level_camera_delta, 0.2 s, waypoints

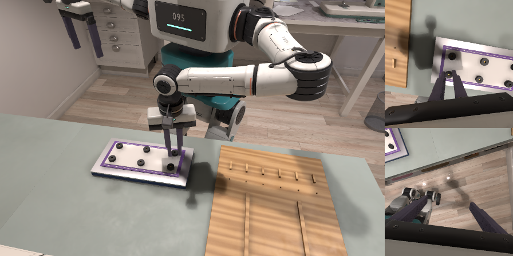R -402 357 842, 0 100 0, -82 0 57, 128. L -58 539 484, 0 100 1, -99 0 -14, 20. Base. Camera 587, 0 67 74, 100 0 0

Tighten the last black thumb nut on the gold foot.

R500500500 L500500500500554500480 B500500500
